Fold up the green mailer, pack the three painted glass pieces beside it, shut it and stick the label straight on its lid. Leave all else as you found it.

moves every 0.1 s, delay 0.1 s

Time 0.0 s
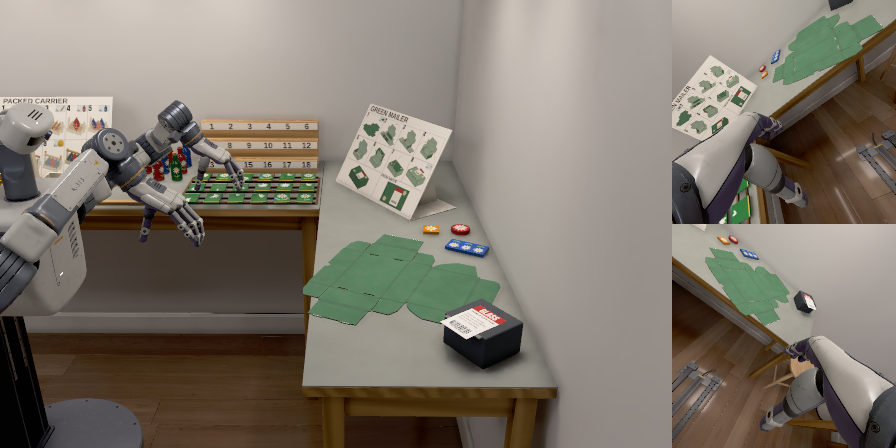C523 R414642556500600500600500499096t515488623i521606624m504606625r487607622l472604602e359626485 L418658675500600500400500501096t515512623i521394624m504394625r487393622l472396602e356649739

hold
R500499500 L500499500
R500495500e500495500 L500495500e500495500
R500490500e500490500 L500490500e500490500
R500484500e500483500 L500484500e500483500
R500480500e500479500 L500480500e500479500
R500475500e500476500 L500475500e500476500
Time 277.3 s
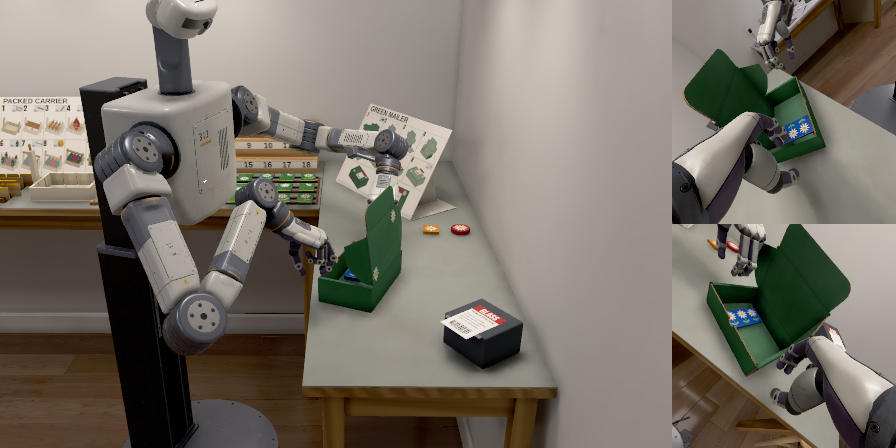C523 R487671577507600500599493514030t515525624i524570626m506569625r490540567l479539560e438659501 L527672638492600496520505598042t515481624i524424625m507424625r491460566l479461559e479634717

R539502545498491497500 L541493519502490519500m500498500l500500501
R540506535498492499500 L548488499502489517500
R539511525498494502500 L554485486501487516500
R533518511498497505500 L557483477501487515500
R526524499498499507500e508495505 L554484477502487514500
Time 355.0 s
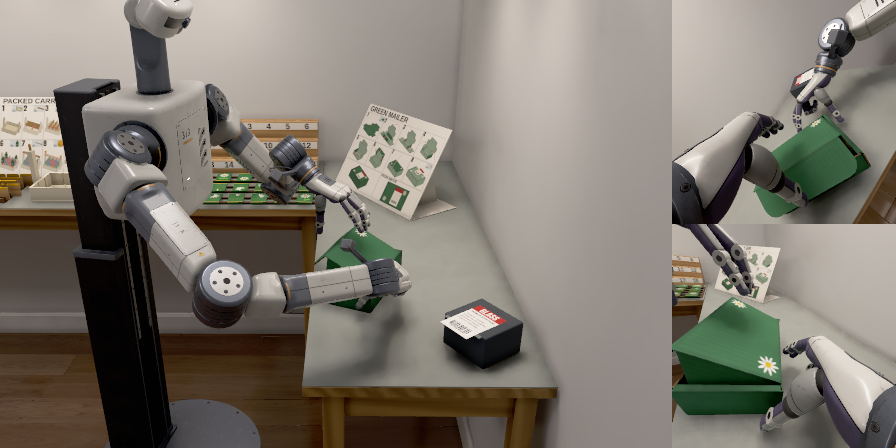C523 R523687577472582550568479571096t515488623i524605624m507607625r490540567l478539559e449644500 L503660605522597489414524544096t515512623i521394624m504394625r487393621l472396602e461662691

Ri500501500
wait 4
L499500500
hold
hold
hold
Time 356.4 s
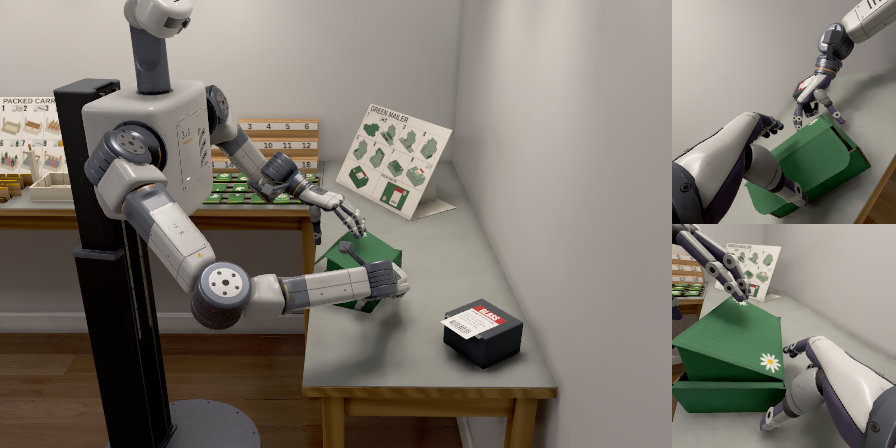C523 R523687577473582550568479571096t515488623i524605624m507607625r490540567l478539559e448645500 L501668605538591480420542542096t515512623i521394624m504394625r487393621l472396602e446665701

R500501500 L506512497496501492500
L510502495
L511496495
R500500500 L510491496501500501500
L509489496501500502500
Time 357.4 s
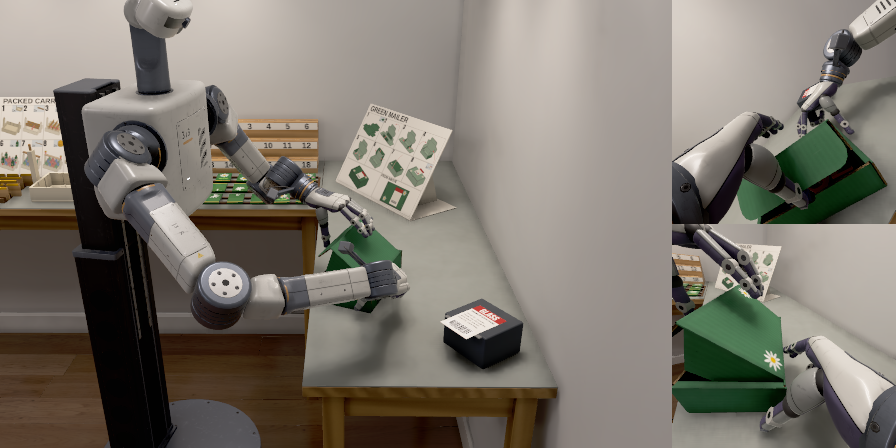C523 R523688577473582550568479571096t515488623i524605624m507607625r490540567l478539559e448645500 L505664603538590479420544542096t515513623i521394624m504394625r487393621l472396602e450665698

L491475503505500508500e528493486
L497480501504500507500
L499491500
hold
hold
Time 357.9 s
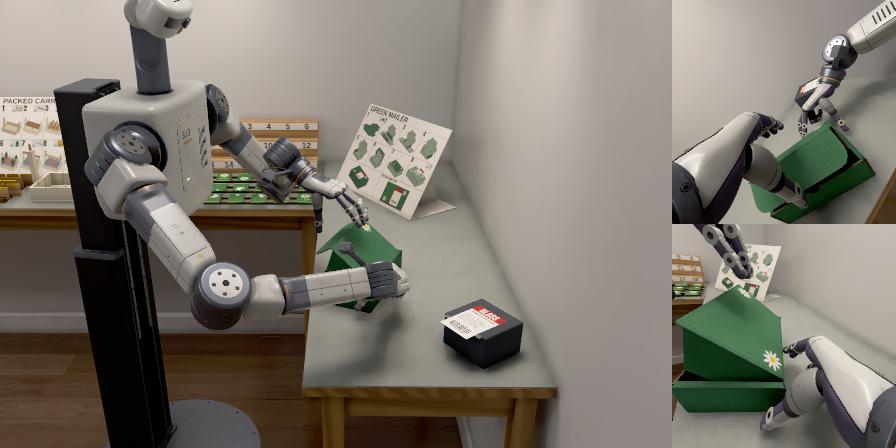C523 R523688577473582550568479571096t515488623i524605624m507607625r490540567l478539559e448645500 L502657604530594484417534544096t515512623i521394624m504394625r487393621l472396602e458663694

hold
hold
L501501499500500501500t500487501i500517501m500512500r500512500l501509505
L501502500501500502500
L501502500501500503500t500487501i500514500m500512500r500512500l500509504
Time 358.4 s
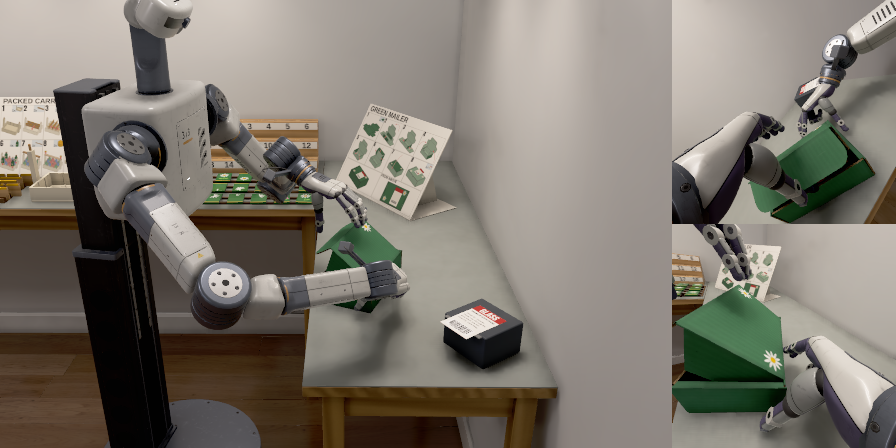C523 R523688577473582550568479571096t515488623i524605624m507607625r490540567l478539559e448645500 L502657604529594484416533544083t515504624i521408625m504403625r487403622l472403606e458663694

L501502500502500503500i500505500m500512500r500512500l500508503
L501502500t500497499i500505500m500510500r500505500l500508502
L501502500502500502500t500497498m500505500r500505500
L501503500501500503500t500502500r500503500
L502502500501500503500t500492500i500506500m500503500
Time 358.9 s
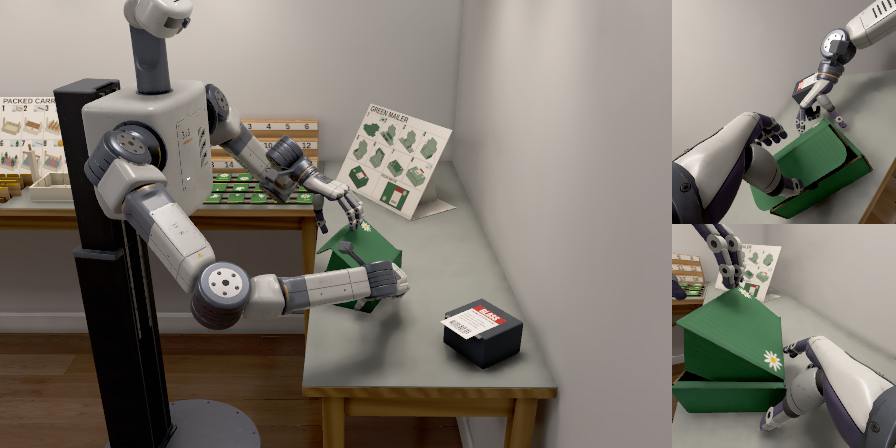C523 R523688577473582550568479571096t515488623i524605624m507607625r490540567l478539559e448645500 L502658604525596487415528545065t515495625i521416625m504414625r487413622l472413609e460662693

L502502500501500503500t500496500i500500501m500501500
L501502499502501503500t500498499i500499500
L501502499502500503500t500499500i500499500m500501500
L501502499502500503500i500499500m499500500
L501503500t500499500
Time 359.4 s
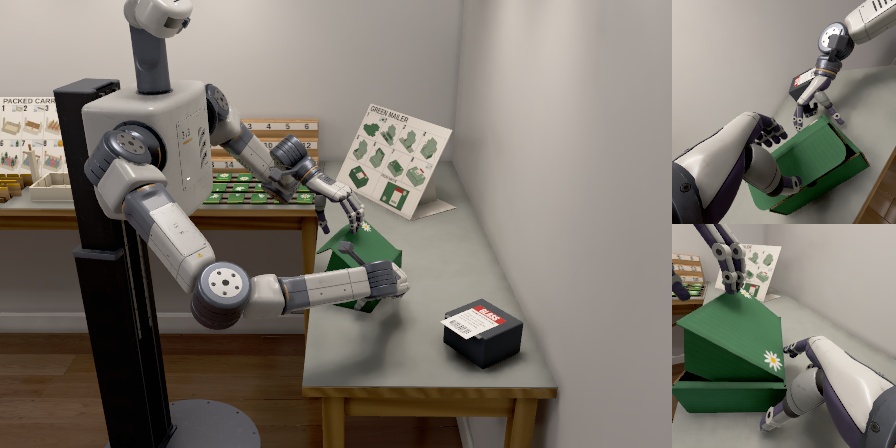C523 R523688577473582550568479571096t515488623i524605624m507607625r490540567l478539559e448645500 L503659604520597489414523546059t515491625i521417625m504416625r487415622l472413609e461662691

L502503500501500502500
L503506499
L505508498
L506511497
L507511497
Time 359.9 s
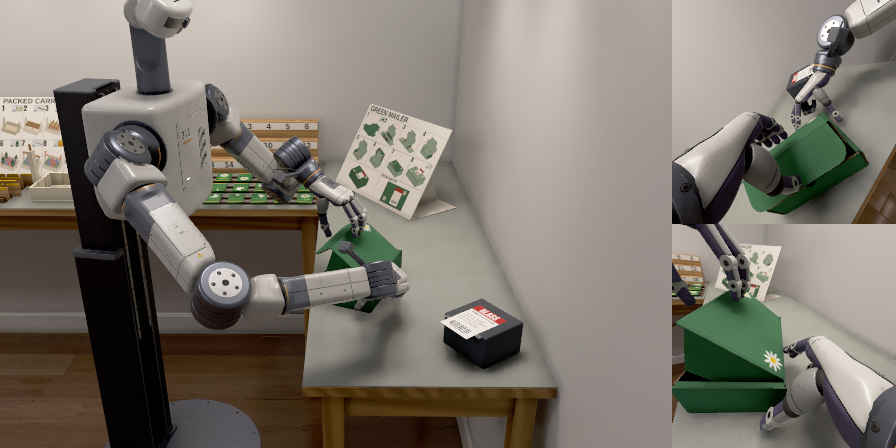C523 R523688577473582550568479571096t515488623i524605624m507607625r490540567l478539559e448645500 L504662604518598490414521546060t515491624i521416626m503416625r487415622l472413609e461662691

L508511497500500501500
L510511496501500501500
L511510495501500502500
L512509495502500503500
L512509495502500505500t500498500
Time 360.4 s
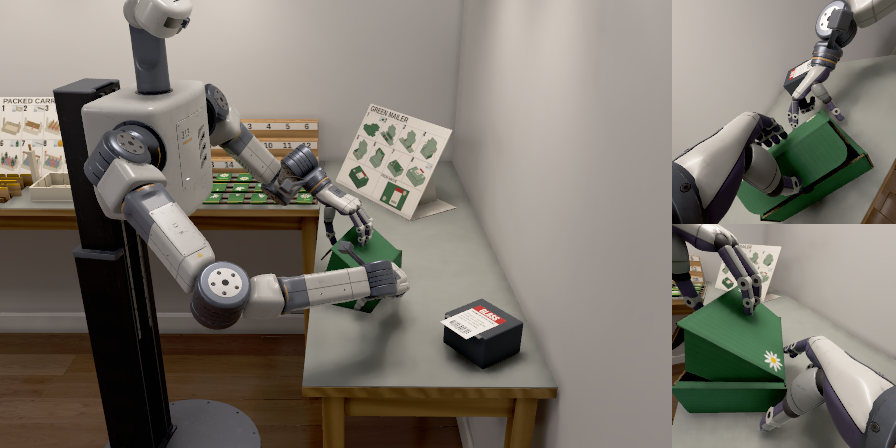C523 R523688577473582550568479571096t515488623i524605624m507607625r490540567l478539559e448645500 L508667602516598491413519546062t515493624i521416626m503416625r487415622l472413609e461663690

L511508495503500505500t500497500
L507505497502500504500
Lt499495500
L501501500
hold
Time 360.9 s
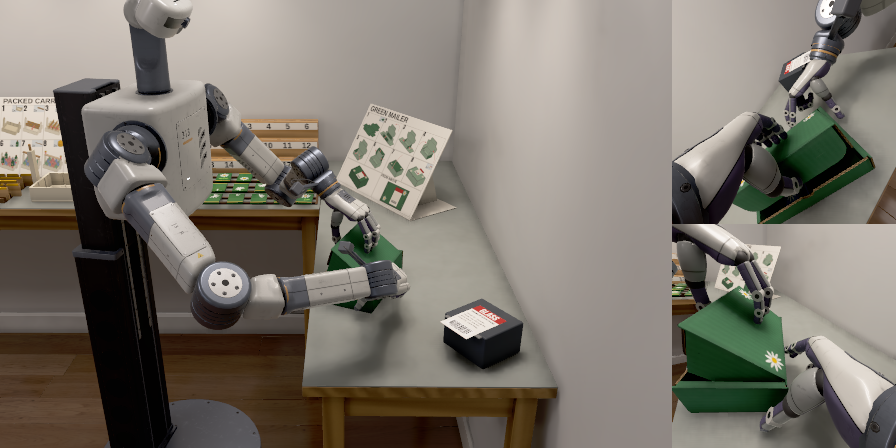C523 R523688577473582550568479571096t515488623i523606624m507607625r490540567l478539559e448645500 L511669601510599494412512547062t515493624i521416626m503416625r487415622l472413609e464662686

Lt500494500
Ri501501500
hold
Lt500494500
hold
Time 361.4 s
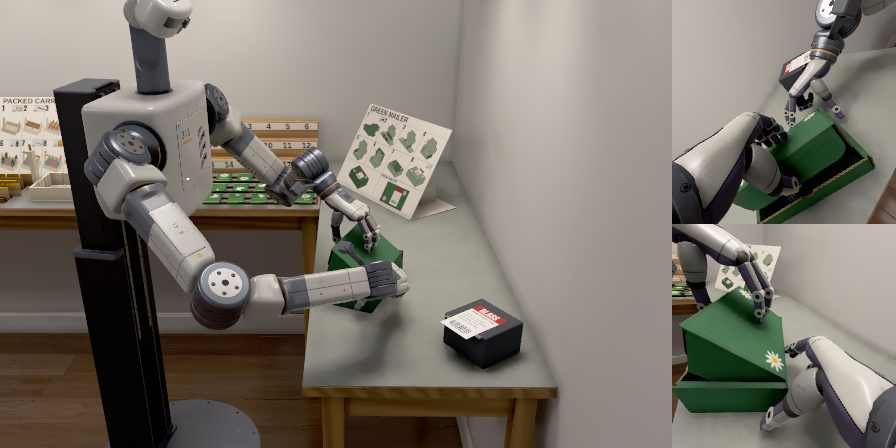C523 R523688577473582550568479571096t515488623i523606624m507607625r490540567l478539559e448645500 L511669601510599494412512547061t515492624i521416626m503416625r487415622l472413609e464662686

L502502499501500501500
Ri502500500 L504504498501500502500
L504507498502500503500t499495500
L502509500501500503500
L499509501501500502500
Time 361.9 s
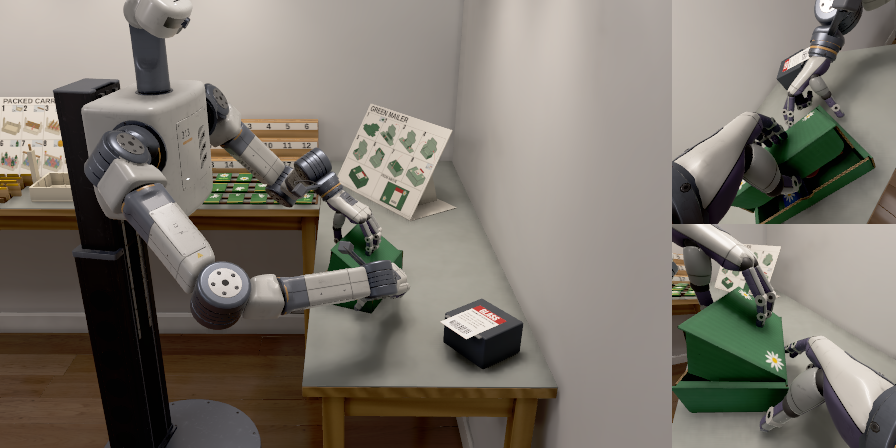C523 R523688577473582550568479571096t515488623i524606624m507607625r490540567l478539559e448645500 L512671600507600496412508547059t515490624i521416626m503416625r487415622l472413609e465662685

Ri501499500 L497508502
L495508503m501500500
L494509504t500496500m501501500
L492509504m501502500
L491508504m500504500
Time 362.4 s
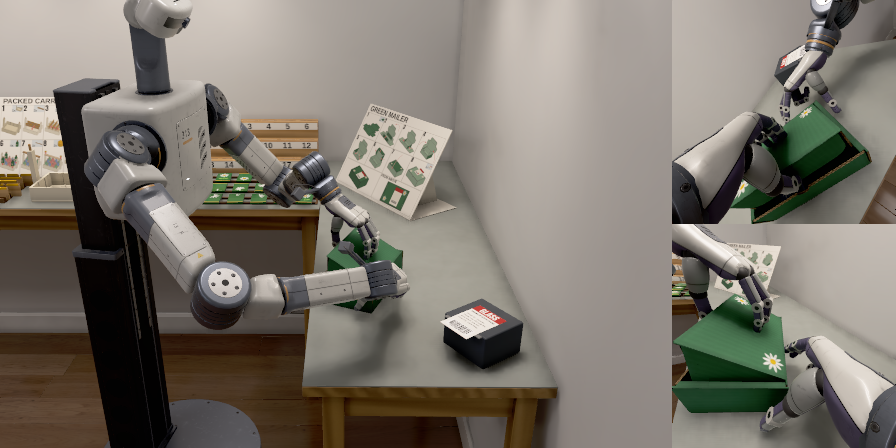C523 R523688577473582550568479571096t515488623i524606624m507607625r490540567l478539559e448645500 L510674601507600496412508547062t515491624i521414626m504412625r487415622l472413609e463663687

L493506503t500493500m500502500r500504500l500503500
Lt501486499i499507500m500505500
Ri499500500 Lt502477497i499513499m500509499
Lt502474496i499515499m500510499
L498504501t502478496l500501500
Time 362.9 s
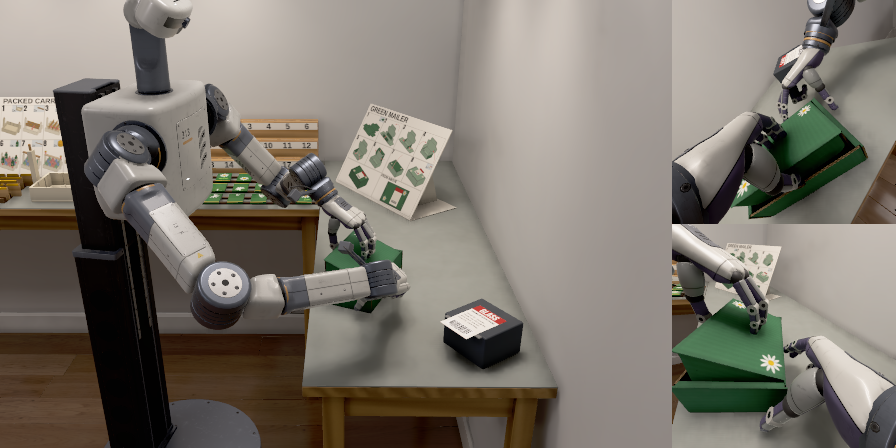C523 R523688577473582550568479571096t515488623i524606624m507607625r490540567l478539559e448645500 L508674602508600495412509547055t515482624i521413625m504411625r487418622l472416609e461664688

Lt502486498m500510500r500503500l500503500
Lt501494499i500511500m500509500l500504500
Lt501498500i500508500m500507500r500503500
Lt501499500m500506500r500501500l500500501
L497505502502500504500t500506501i500501501m500501501r500495500l500494500
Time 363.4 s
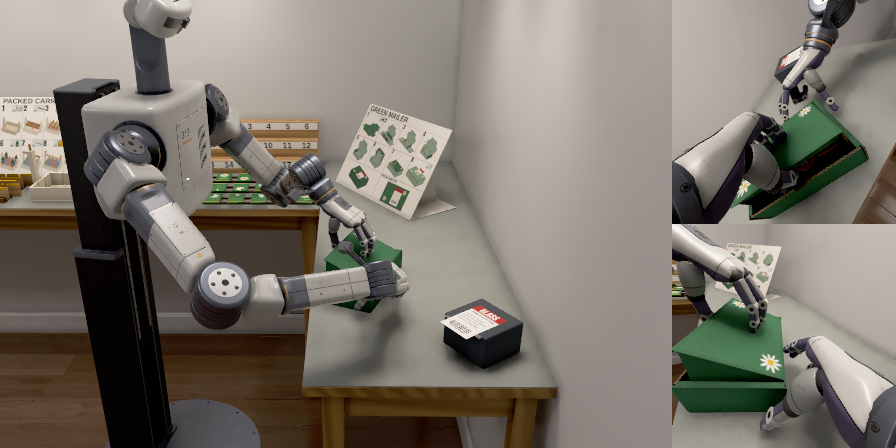C523 R523688577473582550568479571096t515488623i524606624m507607625r490540567l478539559e448645500 L508674602509599495412510547052t515481624i521415625m504413625r487421622l472420609e461664688

L497504503503500505500t500515501i500493501m500494501r500489500l500486498
L497503504t500517500i500489500m500491500r500484500l500486497
L498502504502500504500t500515499i501490499m500492500r500488500
L498501504t500508499i501493499m500494500l500496498
L498500504501500503500t500502499
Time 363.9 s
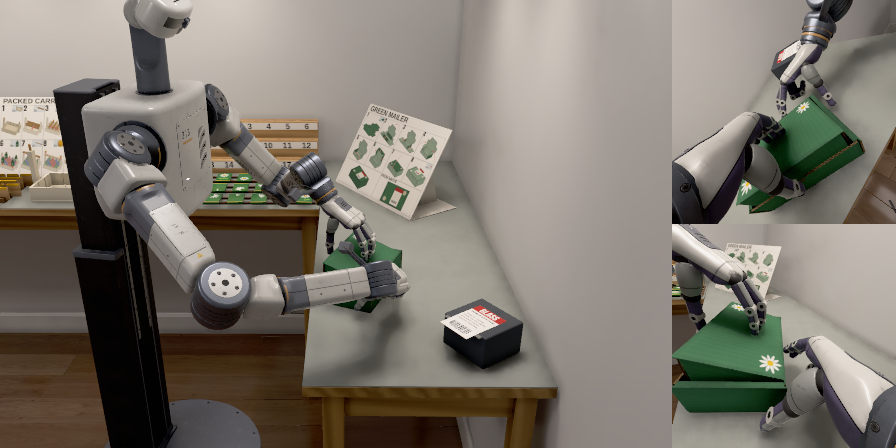C523 R523688577473582550568479571096t515488623i524606624m507607625r490540567l478539559e448645500 L507675603504600497412505547084t515502625i521404625m504403625r487404622l472404607e461663688

L499500504i499500500
L497499504502500502500i500502500
L494498504502500503500i500502500m500502500
L490496505
L488495505501500503500m500504500
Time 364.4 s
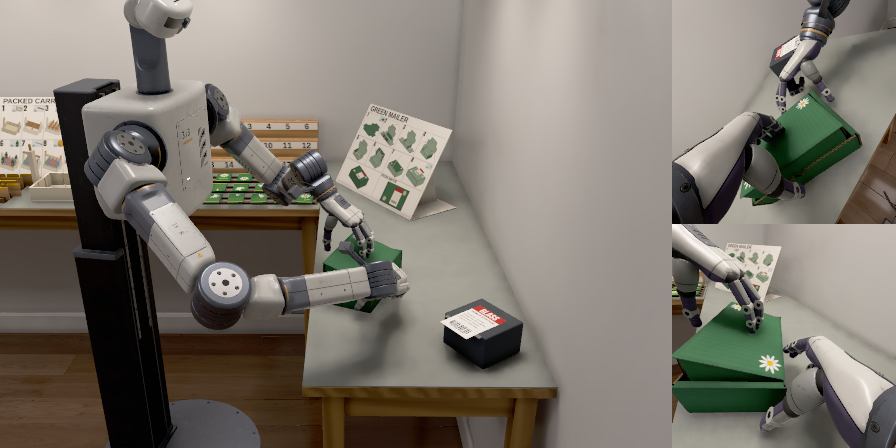C523 R523688577473582550568479571096t515488623i524606624m507607625r490540567l478539559e448645500 L505674606501600500412501547086t515502624i521403625m504400625r487404622l473406607e462663689

L487495505501500503500i500502500m500504500
L487496505502500503500m500504500
L487497505502500503500m501505500e501497503
L487498505502500503500e501497504
L489498505e500498503
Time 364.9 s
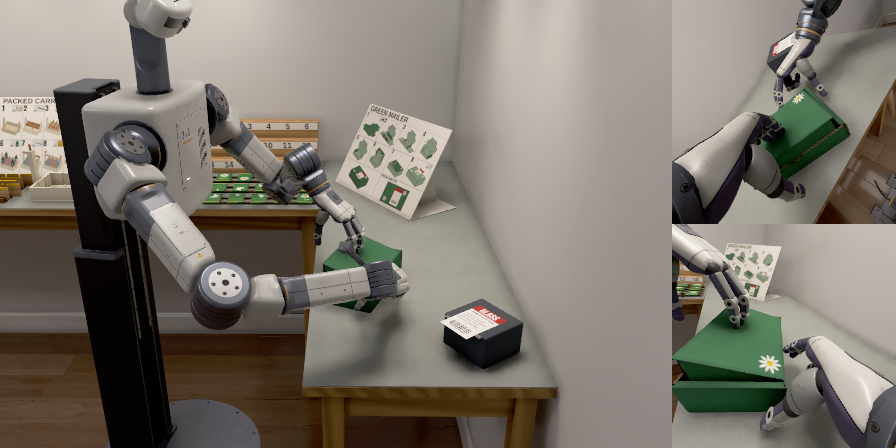C523 R523688577473582550568479571096t515488623i524606624m507607625r490540567l478539559e448644500 L499672608497600502412496547084t515503624i521404625m504403625r487404622l473406607e462662690

hold
Li500499501m500504501
hold
L500501500m499504501
L500501500500500501500
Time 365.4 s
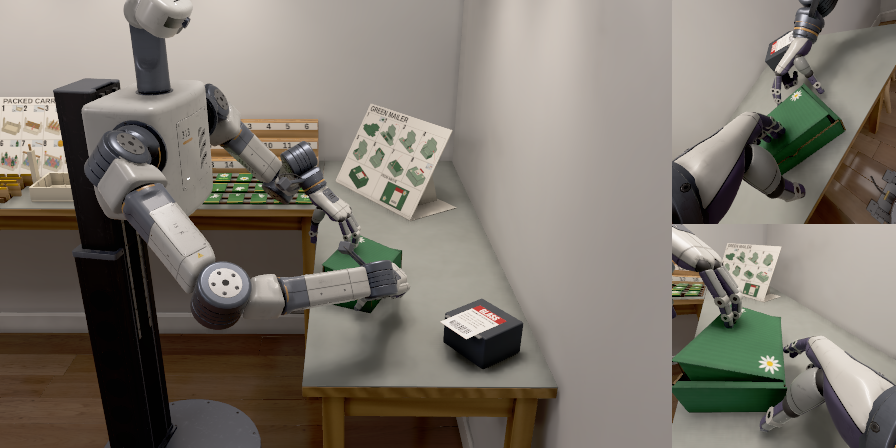C523 R523688577473582550568479571096t515488623i524606624m507607625r490540567l478539559e448645500 L497672609496600502412495547083t515503624i521403626m505404625r487404622l473406607e462662691

L499503501m499502500
L499505501501500502500
L498506501502500503500
L498507501502500503500m500501500
L498507501501500503500
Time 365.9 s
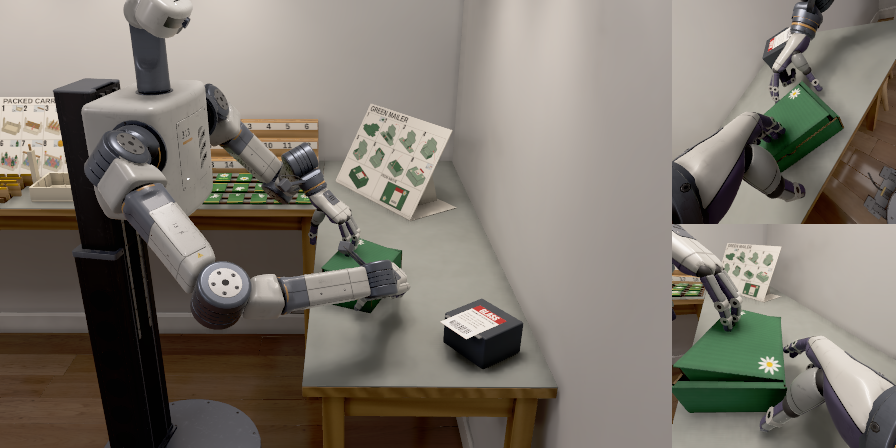C523 R523688577473582550568479571096t515488623i524606624m507607625r490540567l478539559e448645500 L497673609493600504412493547083t515503624i521403626m504405625r487404622l473406607e461662691

L498507501501500503500m500501500
L499507501501500503500
L500507501502500503500m500501500
L500508500
L500507500501500502500
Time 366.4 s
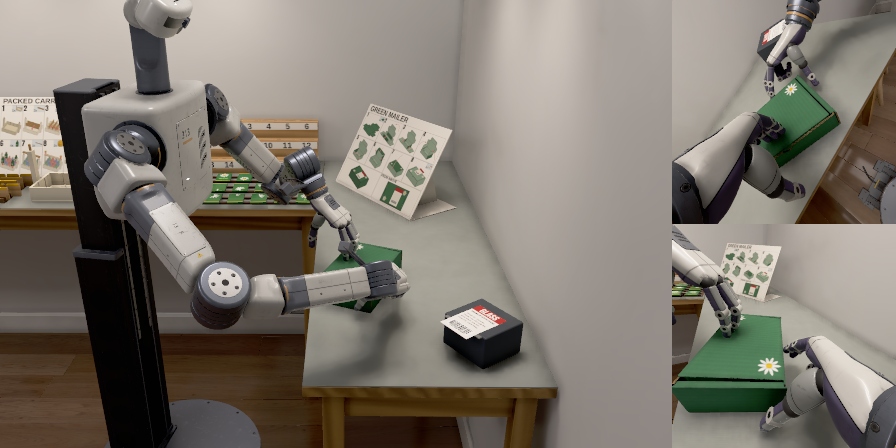C523 R523688577473582550568479571096t515488623i524606624m507607625r490540567l478539559e448645500 L496676609489599506412488547083t515503624i521403626m504404625r487404622l473406607e461662690

L500505500501500502500
Lm500500501
hold
Li500501499
hold
hold
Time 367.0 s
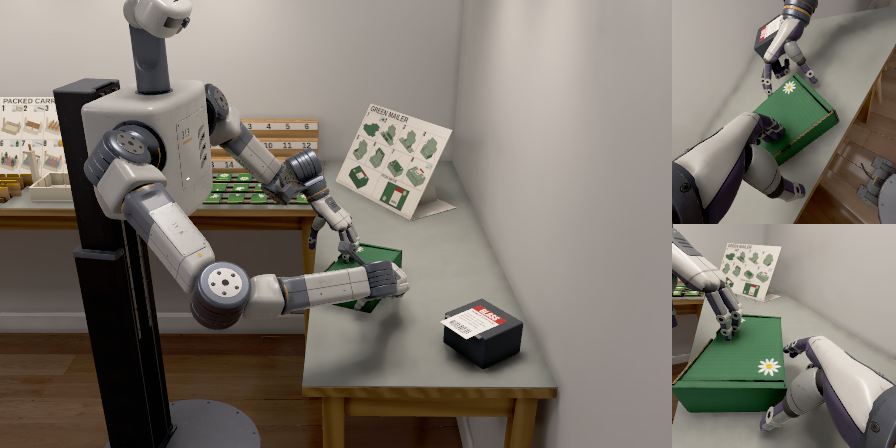C523 R523688577473582550568479571096t515488623i524606624m507607625r490540567l478539559e448645500 L496677609488599507413486547083t515503624i521404626m504404625r487404622l473406607e461663690

L500502500i500499500m500499500
R502497499 L500497500500500500500
R505489499 L500487500499500499500
R507479498 L502478501498501498500t500509499i500495500m501490500r500490500l500493497
R503471500 L506474504496505497500t500510499i500494500m500490500
R501469495500502498500t500510502i500484502m500489500 L512479509495511497500i500494500l500493496
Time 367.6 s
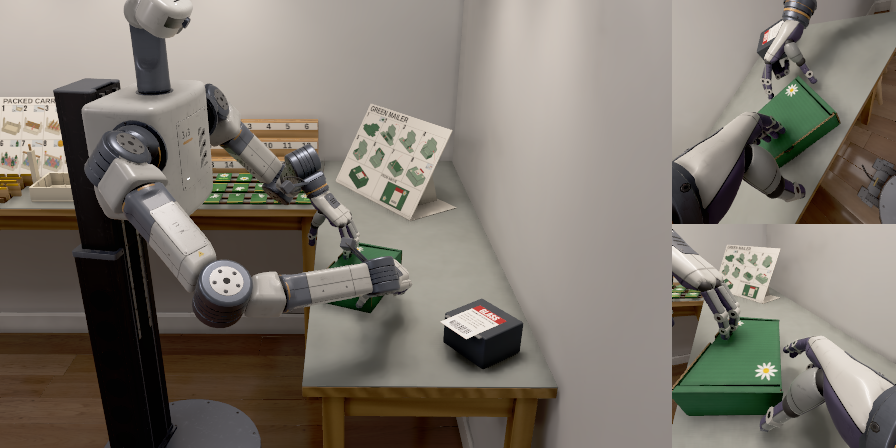C523 R524684577473582550568479571096t515488623i524606624m507607625r490540567l478539559e449643499 L496673610489599505413488547088t515505624i521402625m504401626r487401622l473404607e462662690

R501471485501505493500t500511502i500483502m500488500e489489478 L517488513493516497500i500496499l499494497
R505476473502509487500t500513501i500486501m500489500 L520497515492519497500r500499500
R508484465502511484500t500510500i500490500m500488500 L521502515492520497500
R510489461502512483500t500509500i500490500m500488500 L522502515492521497500i500497499
R511491460502513482500t500509500i500490500m500488500 L522503516492521497500
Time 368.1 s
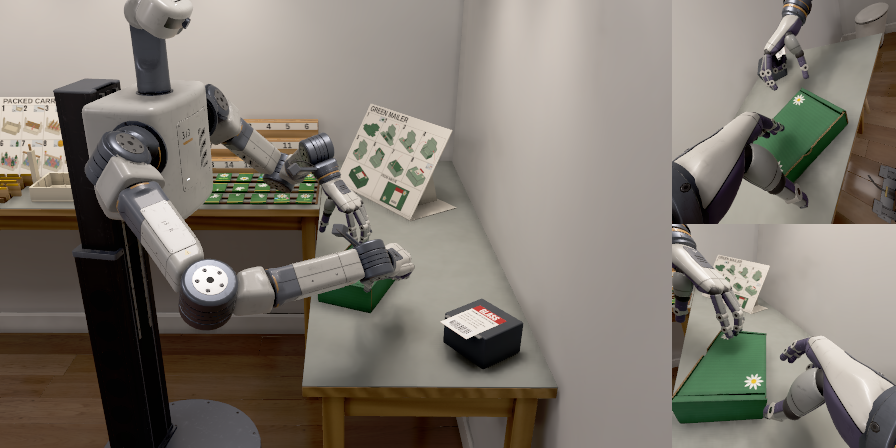C523 R527672567492584553571467562068t515504625i524585626m506589626r490540567l478539559e441640488 L505668615495600496429499570096t515513623i521397625m504394625r487393622l472396602e460655704

R511492460503513482500t500509500i500489500m500488500 L522503516492520497500
R510491461503513482500t500508500i500489500m500488500 L522502516492520497500
R510492461502513482500t500508500i500493500m500489500 L522502516492520497500
R511492461502513482500t500509500i500496500m500494500e473511494 L522502516492521497500
R511492462502512482500t500501499i500498499m500498499e475515500 L522502516492520496500
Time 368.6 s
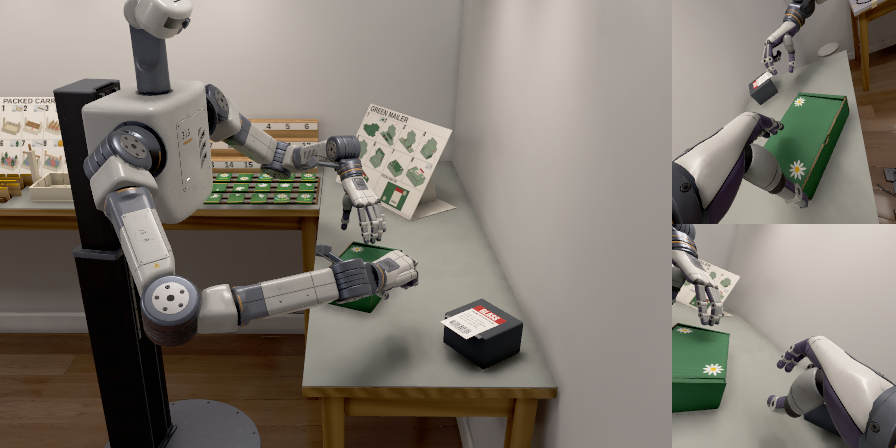C523 R533667548528579554569445546039t515517625i524570626m506571626r490540567l478539559e427644482 L515669622496599485456512589096t515513623i521395624m504394625r487393622l472395602e458649711

R512492462503512482500t501508498i500495498m500495498r500500498l501500499e477520505 L522502516492521496500
R511493463503513482500t500503499i500499499m500498499r500500499l501500500 L522503515492520497500
R511493462502513481500t501512498i499496499m500495499r500500498l500500499 L523503515492521497500
R512493462502513482500t501518496i499493499m499493498r500500497l500500497 L522503515492521497500
R512495462502513482500t502521494i499491498m499491497 L522503516493521497500
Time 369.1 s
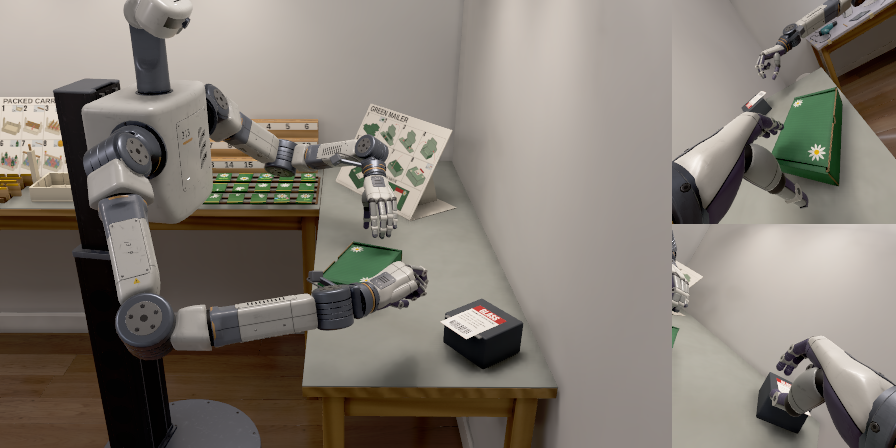C523 R539663532557566549559426532027t516525623i523566624m506567624r490540565l479539559e419653486 L524670628494597474484524596096t515513623i521395624m504394625r487393622l472395602e461649709

R513504466502512483500t499493502i501506501m500505502r500500502l500500502 L523503516493521497500
R513519474502510486500i501509502r500500502l500500502 L523503515493520497500
R513533485501507490500r500500502 L523503515492520497500
R511541496r500500501l500500501e513517535 L523503515492521497500
R508536502500502498500m500501500e511509523 L519502512494518497500
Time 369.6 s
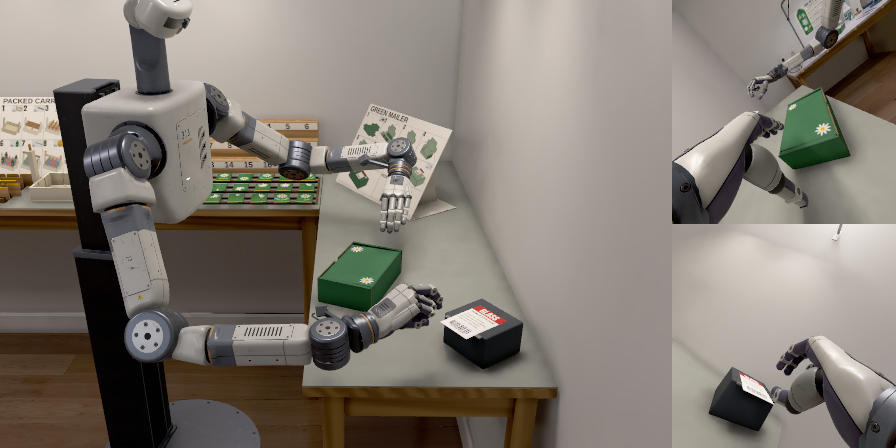C523 R546669517579548538543412520029t515525624i524569625m506569625r490540565l478539559e420669506 L536672636488593464520538590096t515512623i521395624m504394625r487393622l472395602e475646696

R504521503 L511501507
R501507501
hold
L499500501500500500500
L500500500
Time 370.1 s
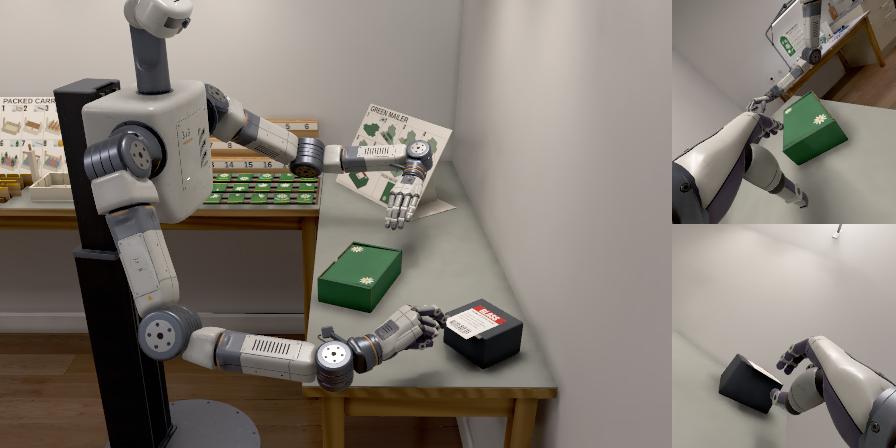C523 R547676518580547538543412520030t515524624i524569625m506569625r490540566l478539559e421670509 L539672638486591462532541585096t515512623i521395624m504394625r487393622l472395602e480643692

hold
hold
R500500500
hold
L501500500
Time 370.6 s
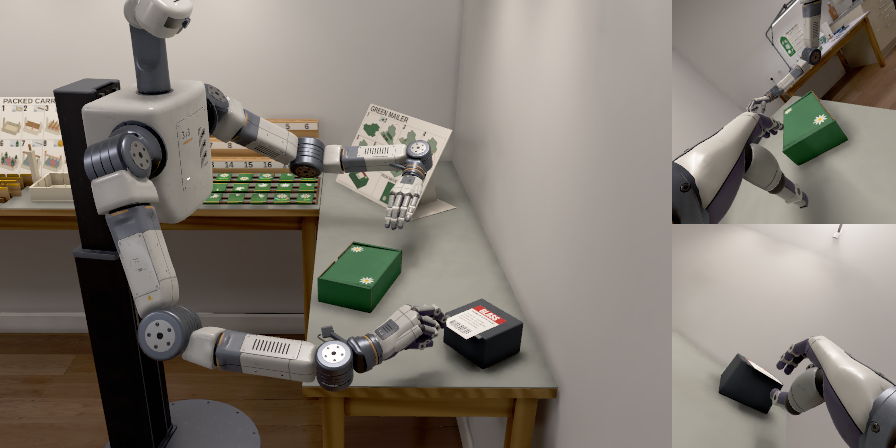C523 R547676518580547538543412520030t515524624i524569625m506569625r490540566l478539559e421670509 L539672638485591462532541585096t515512623i521395624m504394625r487393622l472395602e480643692

hold
hold
hold
R507502503500496500500
R515504507500491500500
R520506510500488500500
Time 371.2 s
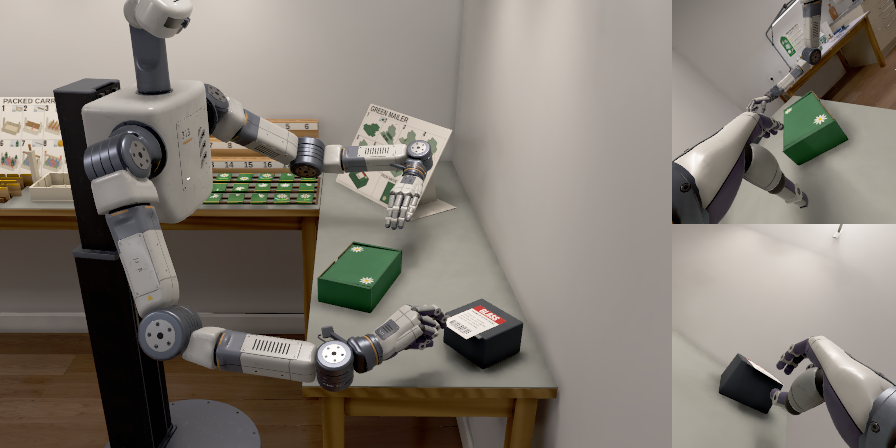C523 R549677519579547540542412521030t515524624i524569625m506569625r490540566l478539559e425668509 L539672638485591462532541585096t515512623i521395624m504394625r487393622l472395602e480643692

R520506511500489500500
R517504511500492500500 L500500500
R514501509
R512500509
R511500507
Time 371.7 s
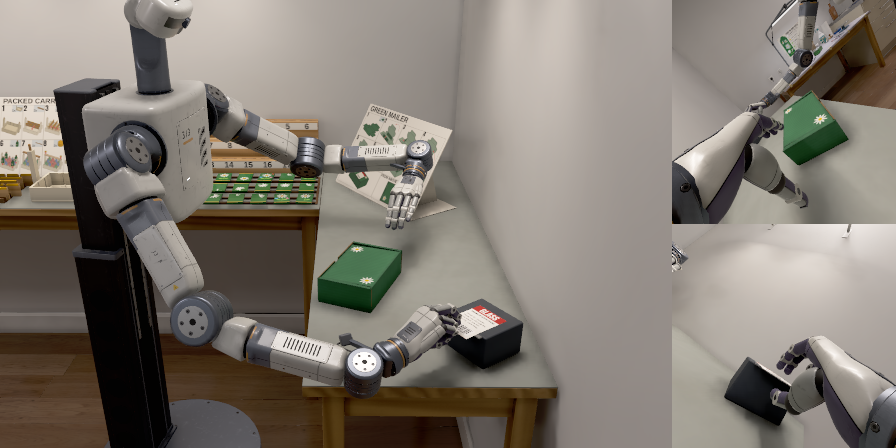C523 R557678524573547550539412526030t515524624i524569625m506569625r490540566l478539559e438662512 L540672638485591462532541585096t515512623i521395624m504394625r487393622l472395602e480643692

R508500506
hold
hold
hold
Rt500505500i500495500m500495500
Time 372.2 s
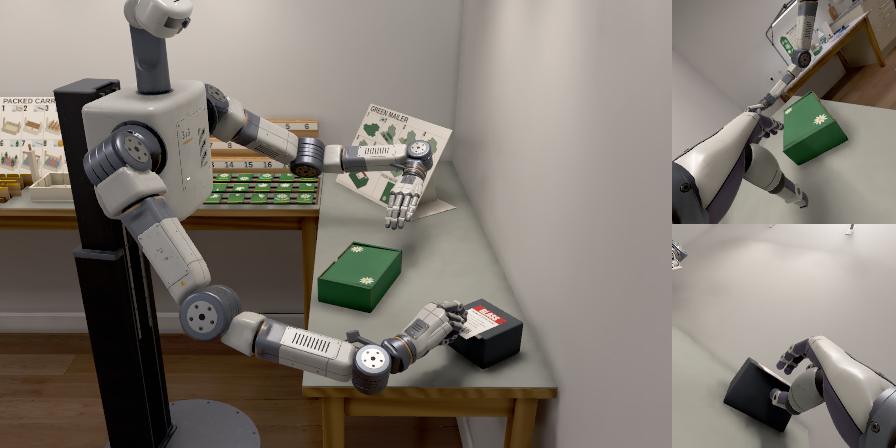C523 R559679526573547550539412526030t515524624i524569625m506569625r490540566l478539559e440662513 L540672638485591462532541585096t515512623i521395624m504394625r487393622l472395602e480643692

hold
Rt500505500i500495500m500495500
Rt500504500i500495500m500495500
Rt500504500i500495500m500495500
Rt500504500i500495500m500495500
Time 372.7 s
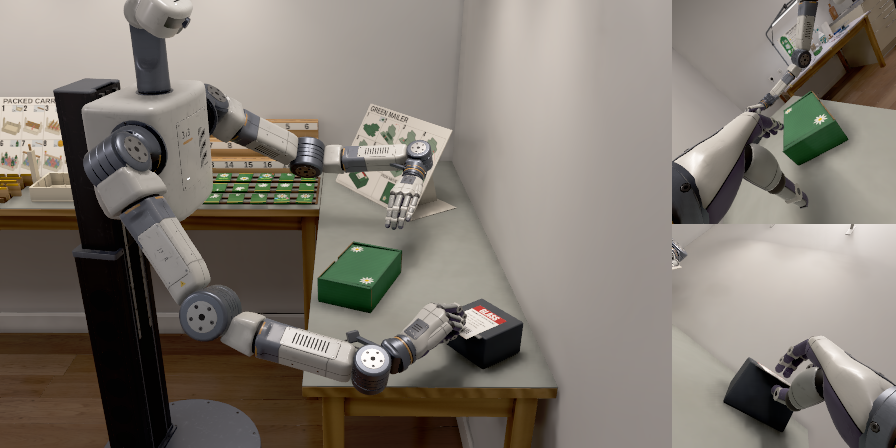C523 R559679525573547550539412526017t515530624i524562625m506562625r490540566l478539559e440662513 L540672638485591462532541585096t515512623i521395624m504394625r487393622l472395602e480643692

Rt500504500i500495500m500495500
Rt500504500i500495500m500495500
Rt500504500i500494500m500495500
Rt500505500i500494500m500495500
Rt500505500i500499500m500500499
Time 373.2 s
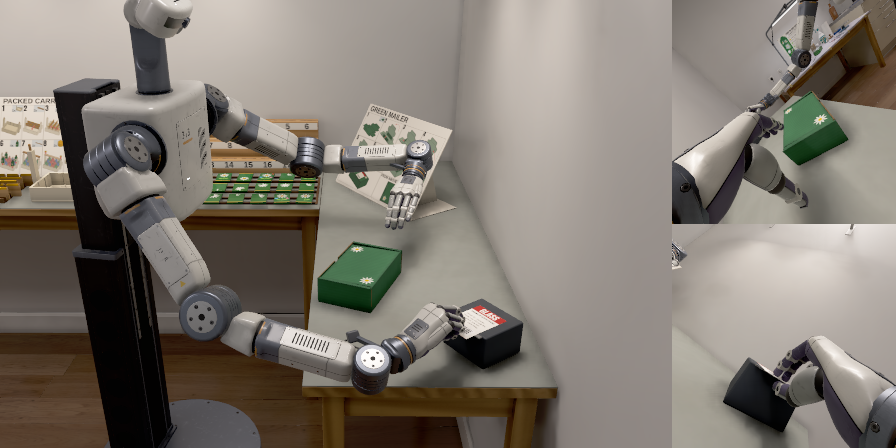C523 R559678525573547550539412526002t515537624i524554626m506555626r490540566l478539559e440662513 L540672638485591462532541585096t515512623i521395624m504394625r487393622l472395602e480643692

Rt500505500m500501499
Ri499499499m500498499
Rt500504498i499493498m500495499r500500499
Rt500508497i498490497m500492498r500500497l501500498
Rt501511496i498490497m499492497
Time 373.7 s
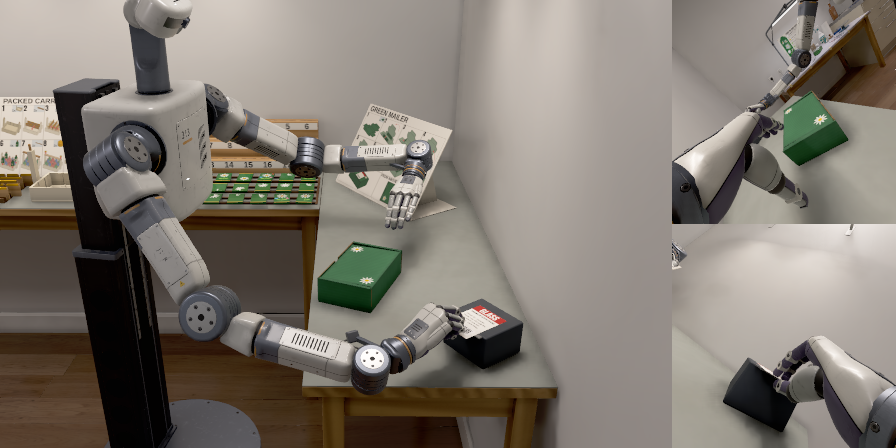C523 R559678525573547550539412526000t515538625i524553626m507554626r490540565l478539559e440662513 L539672638485591462532541585096t515512623i521395624m504394625r487393622l472395602e480643692

Rt501512496r500500497l501501497
R500501500r500500497
R499497499m500494497r500500497l501501498
R498491498r500500497l500500498
R496484497r500500497l500500498
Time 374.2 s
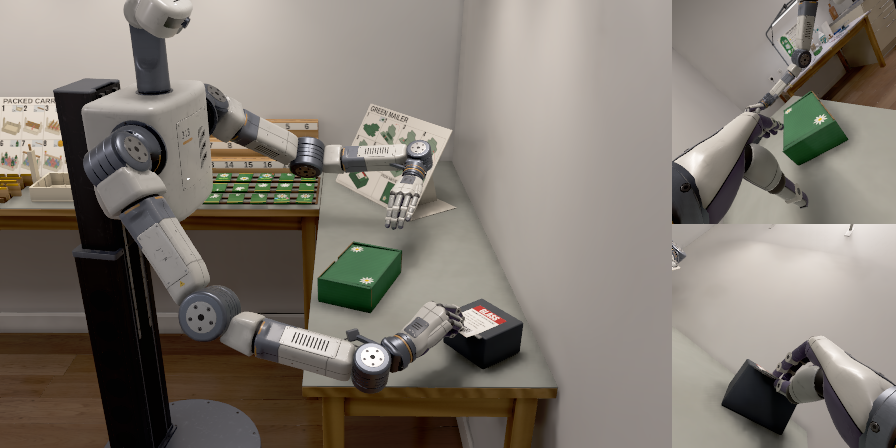C523 R559677525573547550539412526000t515540624i524552626m506553625r490540560l479540555e440662512 L540672638485591462532541585096t515512623i521395624m504394625r487393622l472395602e480643692

R494478495l500500498
R490473493r500501498l500501498e486499482
R489468493e484498480
R487466497500501500500
R484467504500503500500r500501499l500501498
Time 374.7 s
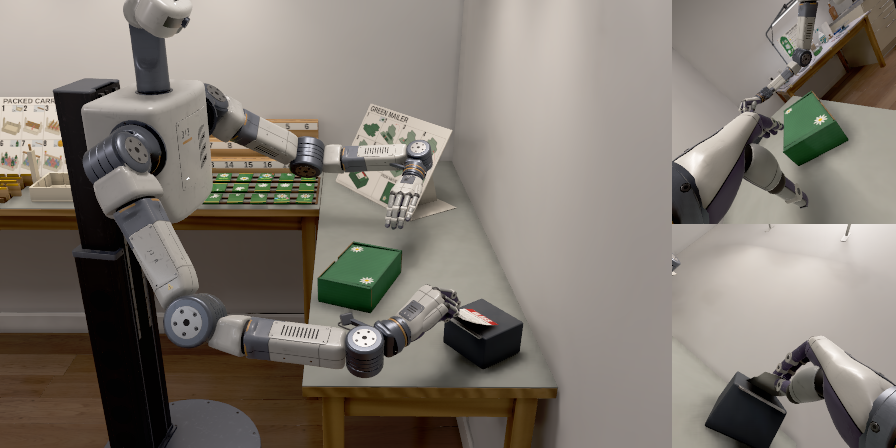C523 R555664523573547549539412526000t515541624i524551626m506552625r490541558l478541553e433662505 L540672638485591462532541585096t515512623i521395624m504394625r487393622l472395602e480643692

R478476522500509500500
R474486539500514500500
R471495553500518500500r499501499e457515496
R472495556500519499500
R471497557500519499500e484488475
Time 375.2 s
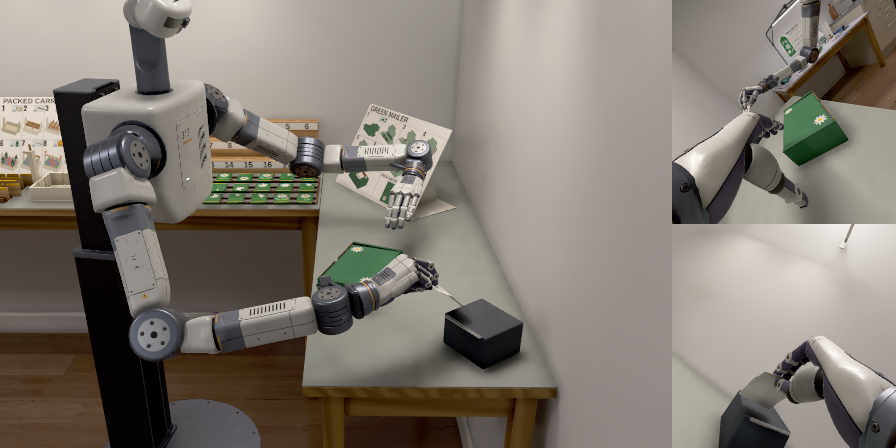C523 R544657540582548532545412518000t515541624i524551626m506552625r490542556l478542551e416666500 L539672638485591462532541585096t515512623i521395624m504394625r487393622l472395602e480643692

R471498555501519498500e498489484
R471501554501519500500e504503506
R472500556500519500500e505519530
R473500556500519501500
R473500556499520500500
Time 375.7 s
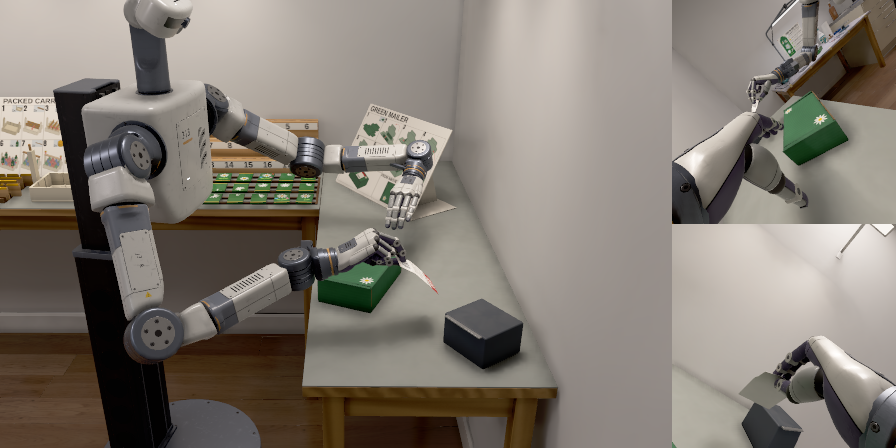C523 R532657562588547509547412505000t515541624i524551626m506552625r490542556l478542551e416666500 L540672638485591462532541585096t515512623i521395624m504394625r487393622l472395602e480643692

R473500555500520500500
R473500555500519500500
R474500556500519500500
R474499556499519500500
R474499557500519500500e505504574
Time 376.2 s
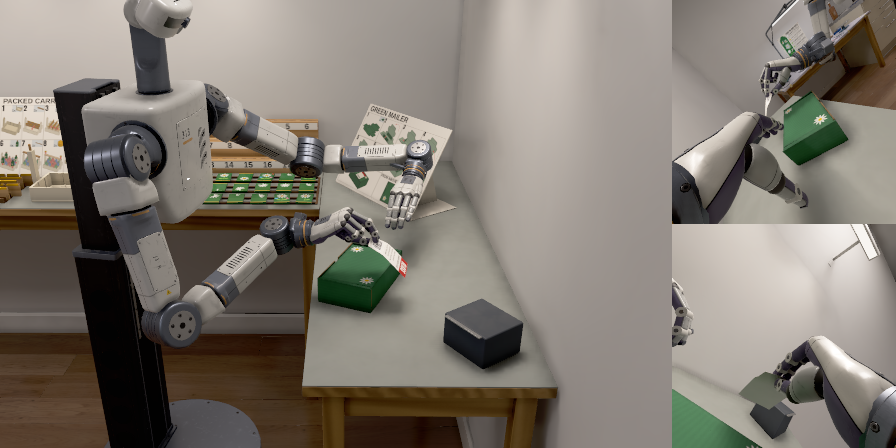C523 R520657587586547482546412490000t515541624i524551626m506552625r490542556l478542551e415679532 L540672638485591462532541585096t515512623i521395624m504394625r487393622l472395602e480643692

R475499553500518500500e516495560
R483499536500512500500e518493536
hold
hold
hold
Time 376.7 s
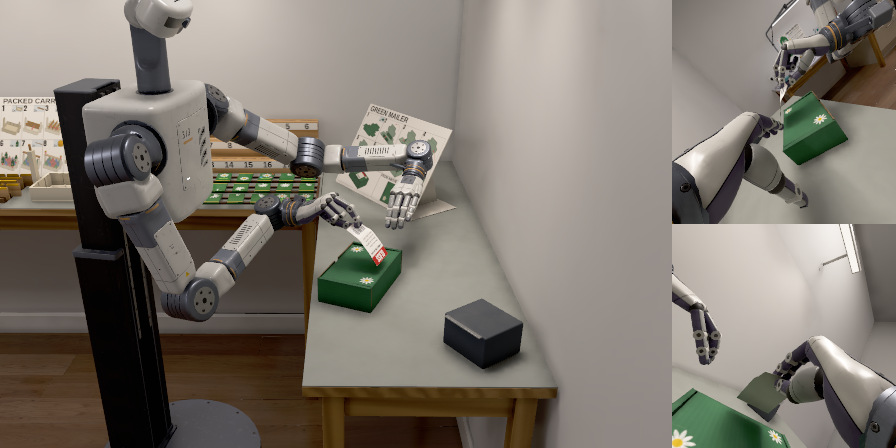C523 R512656604581547465543412481000t515541624i524551626m506552625r490542556l478542551e420679556 L540672638485591462532541585096t515512623i521395624m504394625r487393622l472395602e480643692

R500500499500500500500
hold
hold
hold
R501507500e506499495
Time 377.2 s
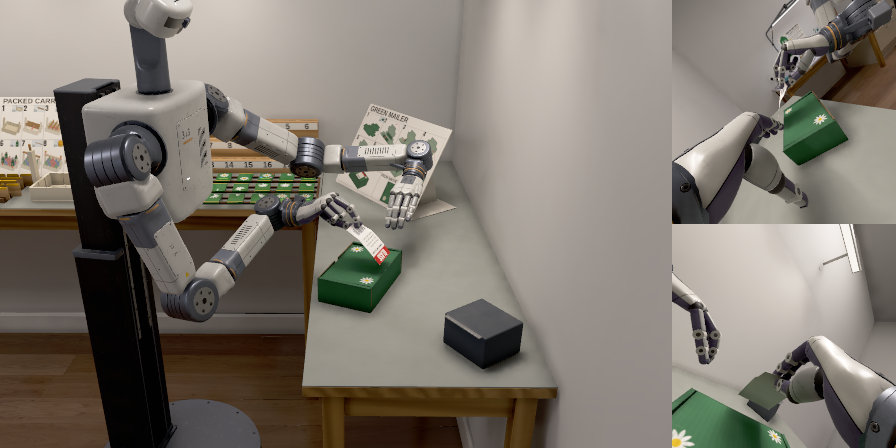C523 R512656603581547465543412482000t515541624i524551626m506552625r490542556l478542551e420679556 L540672638485591462532541585096t515512623i521395624m504394625r487393622l472395602e480643692

R501513500e512497489
R502518499e516496486
R501517499e516495487
R499517500e515495489
R495516502e514495491
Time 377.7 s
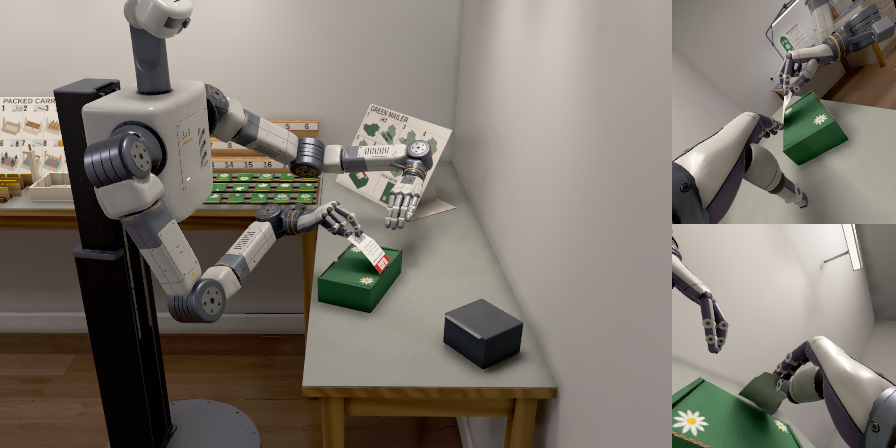C523 R512663603581547465543412481000t515541624i524551626m506552625r490542556l478542551e426677550 L540672638485591462532541585096t515512623i521395624m504394625r487393622l472395602e480643692

R493515504e513495493
R491515504e512495494
R491514504e511495495
R491515504e510495496
R492515504e505498499
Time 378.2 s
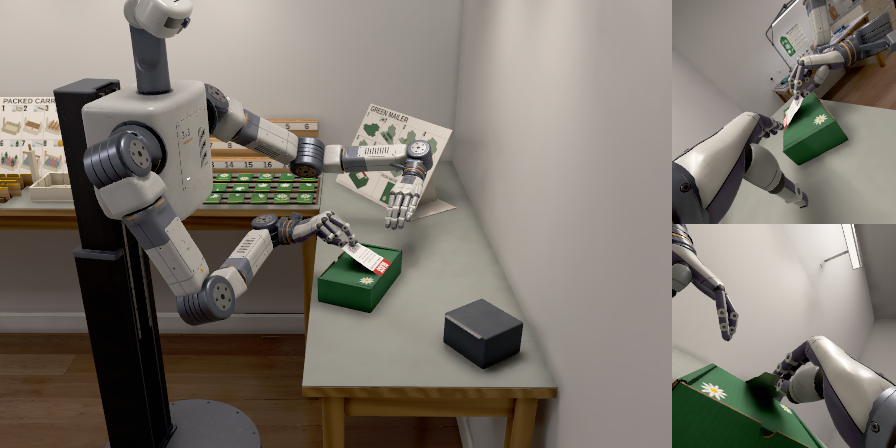C523 R508670605581547465543412482000t515541624i524551626m506552625r490542556l478542551e431675547 L540672638485591462532541585096t515512623i521395624m504394625r487393622l472395602e480643692

R492514504e499500502
R495510502
R497505501
hold
hold
